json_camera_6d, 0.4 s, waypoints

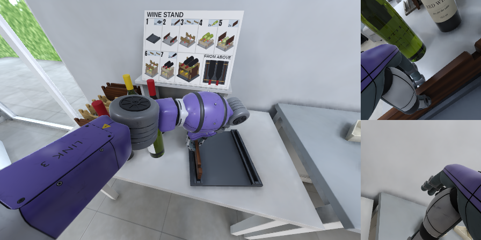R 441 -62 237, 22 46 86, 52 -80 29, 96, tips 15 -12 123, 21 106 124, 4 106 125, -13 107 122. L 68 105 524, 2 75 66, 100 4 -7, 7, tips 16 -35 124, 21 -57 125, 4 -56 126, -12 -55 121. Base. Head 0 43. Camera 512, 0 -73 -68
{"right": {"position": [0.441, -0.062, 0.237], "rotation": [-0.826, -0.384, 0.412, 0.520, -0.802, 0.293], "gripper": 0.096, "thumb": [0.015, -0.012, 0.123], "index": [0.021, 0.106, 0.124], "middle": [0.004, 0.106, 0.125], "ring": [-0.013, 0.107, 0.122]}, "left": {"position": [0.068, 0.105, 0.524], "rotation": [0.081, -0.658, 0.749, 0.997, 0.042, -0.072], "gripper": 0.007, "thumb": [0.016, -0.035, 0.124], "index": [0.021, -0.057, 0.125], "middle": [0.004, -0.056, 0.126], "ring": [-0.012, -0.055, 0.121]}, "base": [0.000, 0.000, 0.000], "head": [0.001, 0.751]}

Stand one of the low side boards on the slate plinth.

{"right": {"position": [0.441, -0.062, 0.238], "rotation": [-0.826, -0.384, 0.413, 0.520, -0.802, 0.294], "gripper": 0.096, "thumb": [0.015, -0.012, 0.123], "index": [0.021, 0.106, 0.124], "middle": [0.004, 0.106, 0.125], "ring": [-0.013, 0.107, 0.122]}, "left": {"position": [0.068, 0.113, 0.531], "rotation": [0.083, -0.685, 0.724, 0.996, 0.046, -0.071], "gripper": 0.000, "thumb": [0.017, -0.052, 0.118], "index": [0.020, -0.048, 0.122], "middle": [0.005, -0.049, 0.123], "ring": [-0.013, -0.054, 0.120]}, "base": [0.000, 0.000, 0.000], "head": [0.002, 0.751]}
